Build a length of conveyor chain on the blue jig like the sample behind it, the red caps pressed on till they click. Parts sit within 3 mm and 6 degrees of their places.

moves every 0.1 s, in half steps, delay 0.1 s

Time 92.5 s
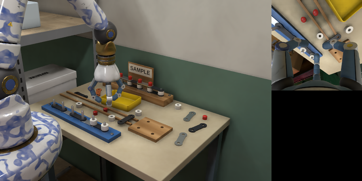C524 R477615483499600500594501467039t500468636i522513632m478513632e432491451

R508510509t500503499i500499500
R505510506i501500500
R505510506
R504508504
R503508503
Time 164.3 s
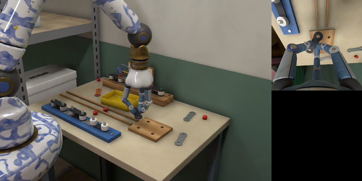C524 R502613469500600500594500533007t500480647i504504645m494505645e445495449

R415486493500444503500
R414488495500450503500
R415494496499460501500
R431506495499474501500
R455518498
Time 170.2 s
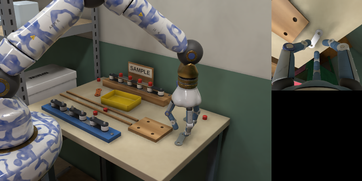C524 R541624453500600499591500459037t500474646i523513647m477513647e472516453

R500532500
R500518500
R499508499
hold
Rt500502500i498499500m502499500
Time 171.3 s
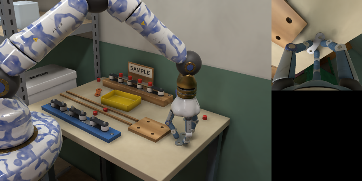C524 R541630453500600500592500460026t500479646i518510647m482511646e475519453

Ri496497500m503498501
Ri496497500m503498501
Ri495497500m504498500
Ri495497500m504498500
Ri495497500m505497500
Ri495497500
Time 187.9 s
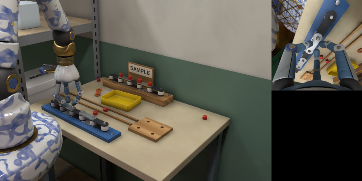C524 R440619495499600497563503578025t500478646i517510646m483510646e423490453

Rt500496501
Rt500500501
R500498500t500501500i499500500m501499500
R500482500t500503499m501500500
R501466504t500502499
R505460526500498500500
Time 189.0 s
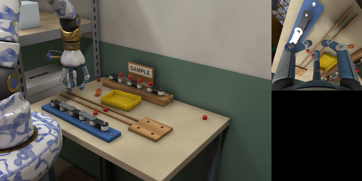C524 R443611515499600498554503584031t500476646i520512647m480512647e423492457

R518506603506480500500
R517506604506482500500
R518506606506482500500
R521506606504480499500
R519506604504480499500
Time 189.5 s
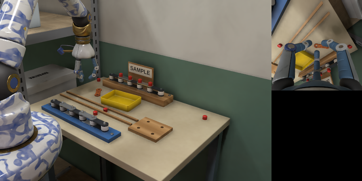C524 R449612543498600500539500592031t500476646i520512647m480512647e429503475

R518506606507480499500
R519506604507480499500
R519506604507482499500
R518510597504486499500
R517516584504490499500
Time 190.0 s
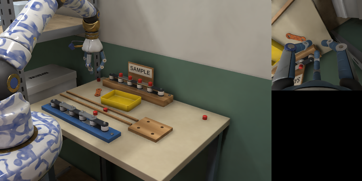C524 R454614571499600503521497598031t500476646i520512647m480512647e434523492

R513520559504494499500
R508520539
R505516520
R502512509
hold
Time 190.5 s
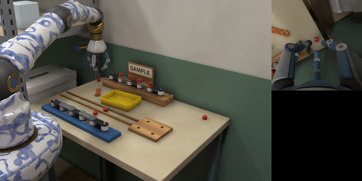C524 R456619583499600504517496598031t500476646i520512647m480512647e436544502

hold
hold
hold
hold
R501516499
R503534500
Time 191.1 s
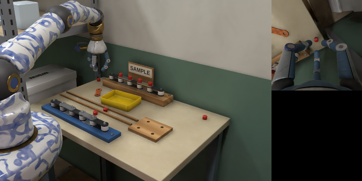C524 R456620583499600505518495598031t500476646i520512647m480512647e436544502

R501544501
R501544501t500502500i498499500m502498500
R501532501t500505500i496497500m504497500
R500520500m504497500
R499508501501500501500t500505500i496497500m505497500
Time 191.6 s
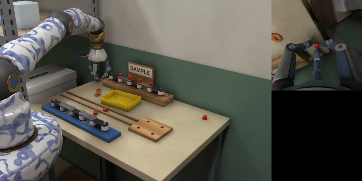C524 R457630583499600505517496598025t500479646i518510647m482510647e437549503

Rt500505500i496498500m505497500
Rt500505500i495498500m505497500
Rt500505500i495498500m505497500
Rt500501500i495497500m501499500
Rt500504498i495497497m506496497
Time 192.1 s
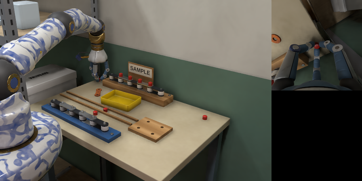C524 R456630583499600505518495598014t500485647i513508647m487507648e437549503

Rt500510495i487492492m514492491
Rt500515492i482489488m520489487
Rt500512494i486492491m516491490
hold
hold
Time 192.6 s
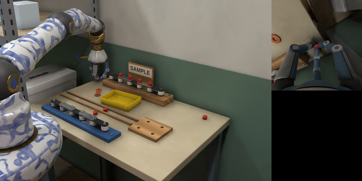C524 R456631583499600505518495598011t500486646i512507646m489507646e437549503

R500482497
R498466489
R490456463
R482456435
R476462411t500513493i486491491
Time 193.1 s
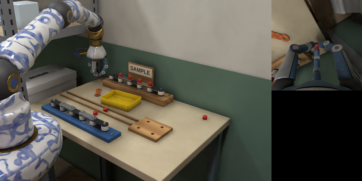C524 R455624578499600506518495598011t500486646i512507646m489507646e436540500

R475474401497498500500t500514493i484490490m517489489
R474480397t500516491i482489488m519488487
R474482397t500517491i481488487m520487486
R474484397
R475484398
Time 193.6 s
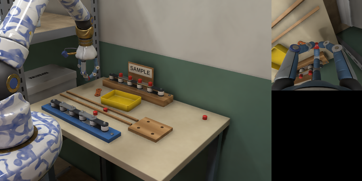C524 R448617551499600506517494598011t500486646i512507646m489506646e433511483

R475484398
R475484398
R476484397
R476484397
R475484398
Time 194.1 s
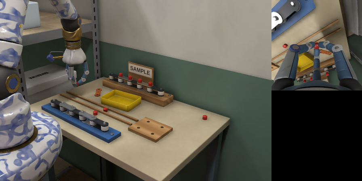C524 R441612524499600506517494598011t500486646i512507646m489506646e427495463

R475486398
R477494407
R481502420
R487514444
R493520471497500500500
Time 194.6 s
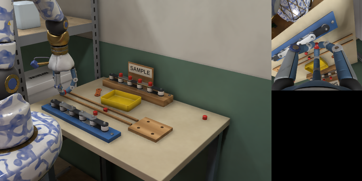C524 R434610499498600506517495598011t500486646i512507646m489506646e420487444

R498518489
R500512497
hold
hold
hold
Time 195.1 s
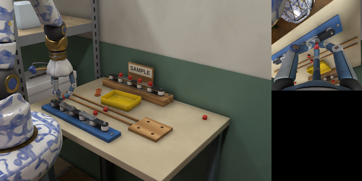C524 R434614497498600505517496598011t500486646i512507646m489506646e421487445

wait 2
R499504501499500501500
R499510501497500503500
R501514501
R501514501499500501500
R500510500
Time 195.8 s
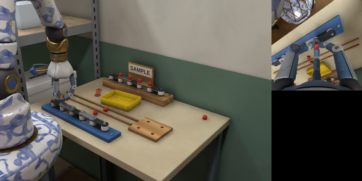C524 R434616497497600503517498598011t500486646i512507646m489506646e422488447

R500510500t500513493i486491491m515490490
R500508500t500505498i495497497m505496497
R500504500t500499500i501500500m499500500
Rt500499500i501501500m499501500
Rt500498500i501501500m499501500
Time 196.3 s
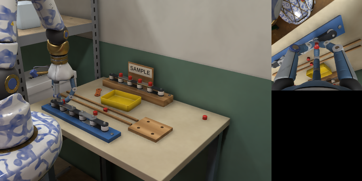C524 R434618497497600503517498598014t500485646i513507646m487507647e423489449

Rt500498500i501501500m498501500
Rt500495500i504502500m495503500
Rt500495500i505503500m495503500
Ri504502500
R500496500
R500482500t500498500i503501500m497502500
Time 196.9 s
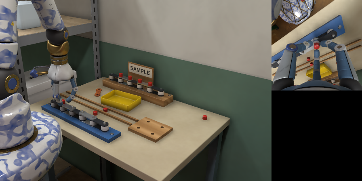C524 R434618497497600503517498598025t500479647i518510646m482510646e423489449

R504468499500502500500m498501500
R526464498499514499500
R551470499497528500500
R575490502497542500500
R591510501496552498500
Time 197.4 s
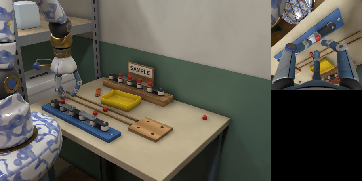C524 R439611497497600502528498596030t500477647i520511646m480511647e422487444

R592522500494552497500
R581528499497544497500
R557528500500526497500
R537526499500512497500
R517520501
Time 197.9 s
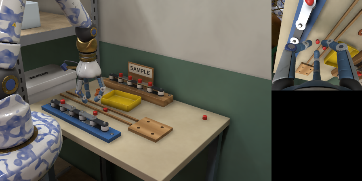C524 R460617497499600500563501578030t500477647i521511646m480511647e431491453

R506512500
hold
hold
hold
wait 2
R499516499
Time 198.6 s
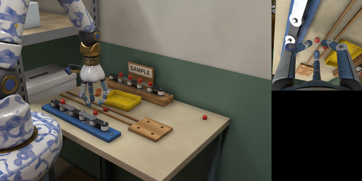C524 R463619497500600500564500577030t500477647i521511646m480511647e432493455

R500532497
R501540499
R500542500t500503500i498499500m502499500
R500532500t500505500i496498500m504498500
R500518500
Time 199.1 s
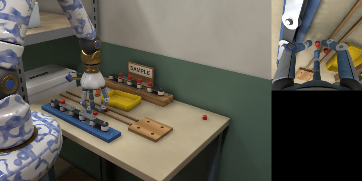C524 R463628496500600500564500577030t500477647i520511646m480511647e436496460

Rt500505500i496498500m504498500
R500502500t500505500i496498500m504497500
Rt500505500i496498500m504497500
Rt500505500i496498500m504497500
Rt500505500i498499500m501500500
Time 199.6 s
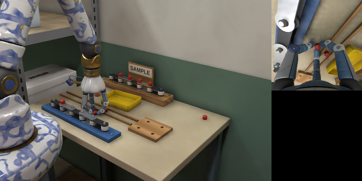C524 R463630496500600500564500577016t500485647i515508647m486508647e437497462

Rt500501499m502500499
Rt500506496i491495495m510495494
Rt500512493i483490490m518489489
Rt500516491i478488485m522487485
Ri478489486m521488487
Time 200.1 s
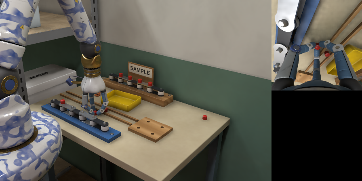C524 R463630496500600500564500577012t500488646i514507646m487507646e437497462

hold
hold
R499484499
R494468497500502500500
R481450491500512500500
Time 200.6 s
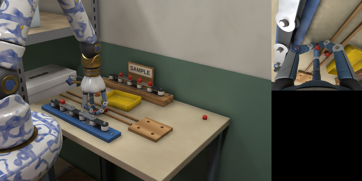C524 R463629496500600500564500577011t500489645i513507646m487506646e437497461

R463440483500522503500
R447438475500526503500
R439446469501526501500
R440462470500522500500
R450478475499516501500
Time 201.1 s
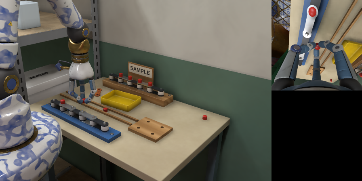C524 R452614491499600501577500564011t500489645i513507646m487506646e424488446

R467498484
R482512492
R493516498499500501500
R497512500
Rt500514492i478491486m522490486
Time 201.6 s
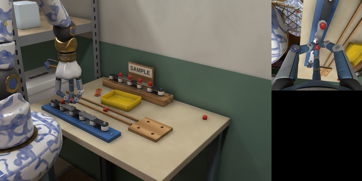C524 R444614488499600500582500558011t500489645i513507646m487506646e421487442

hold
hold
hold
hold
R501504501
R501510501500502500500
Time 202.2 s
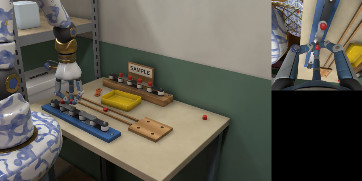C524 R444614488499600500582501558011t500489645i513507646m488507646e421487443

R500512500
R500512500499500499500
R500512500
R500510500500500500500t500510495i483493491m517492491
R500506500t500504498i494497497m506497497
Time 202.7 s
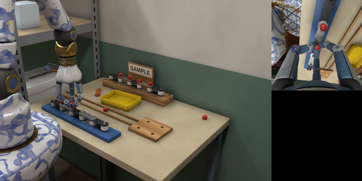C524 R444617488500600500582501557011t500489645i513507646m488507646e422488446

R500504500t500499500i501500500m499500500
Rt500499500i501501500m499501500
Rt500498500i501501500m499501500
Rt500498500i502501500m499501500
Rt500494500i504503500m496503500
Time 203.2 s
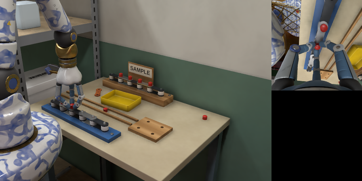C524 R444618488499600500582501557015t500487646i515508646m485508647e423488447

Rt500493500i504503500m496503500
Ri502502500
R500496500i501501500
R501482499t500497501i502501500m498502500
R504468499t500497501
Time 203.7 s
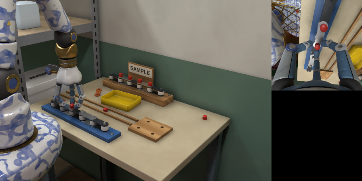C524 R444618488499600500582501557026t500479646i519511646m481510647e423488446

R524460500
R551462502
R579476504
R598490503
R606500503500500497500
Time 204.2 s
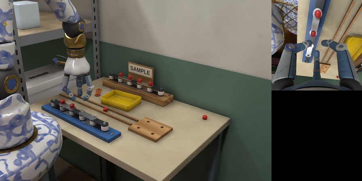C524 R454609488499600500582501557031t500477647i520512646m480512647e423487442

R606504503
R606504503502500496500
R606506503
R606506503
R606506503502500496500
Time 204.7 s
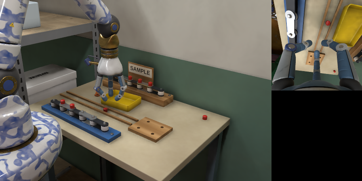C524 R483610488500600500582500558031t500477647i520512646m480512647e435492451

R606504503
R605504502
R606506503
R606506503502500496500
R606504503
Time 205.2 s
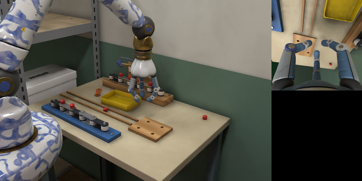C524 R511612489501600501582499558031t500477647i520512646m480512647e452501457

R605504502502502496500
R606506503
R606506503502500496500
R605506502
R603506503502500496500
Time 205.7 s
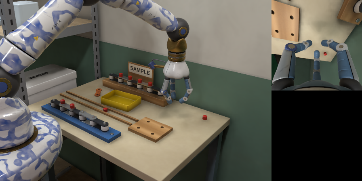C524 R540613489503600501582497557031t500477647i520512646m480512647e470517460

R598510503
R585514504
R559518503
R537520502
R518516502
